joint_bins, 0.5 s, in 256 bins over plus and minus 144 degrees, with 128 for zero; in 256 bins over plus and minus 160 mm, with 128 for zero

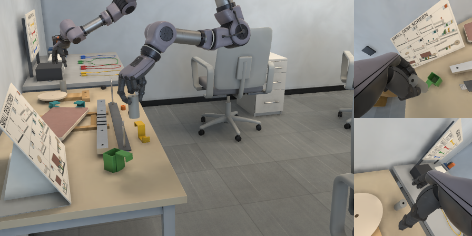R joints -16 45 74 7 -55 89, 303 -696 924, 0 0 -100, 18 -98 0, 96, tips 15 -11 123, 26 104 125, 5 105 125, -11 40 66, -27 37 60. L joints -19 16 120 10 -63 9, 380 330 991, 0 0 -100, -100 0 0, 26, tips 15 -23 124, 22 -64 126, 5 -63 125, -12 -43 56, -28 -40 51. Torso joints 657. Base. Camera 883 1362 1336, -51 -79 -34, -84 55 -1

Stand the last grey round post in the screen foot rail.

134 125 111 130 148 109 165 128 142 128 126 114 128 128 114 128 128 128 128 128 128 128 128 128 128 128 128 128 29 128 128 128 128 128 128 128 128 128 128 128 128 128 128 128 128 128 128 128
